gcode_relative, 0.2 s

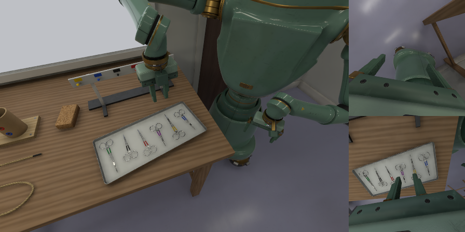R 520 -234 936, 1 0 -100, -83 56 -1, 31. L 284 139 665, 0 0 -100, 0 -100 0, 110. Camera 819 6 1299, -53 -33 -78, -51 86 -2

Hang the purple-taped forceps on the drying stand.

T2 G91 G1 X-0.5 Y0.5 Z-12.6
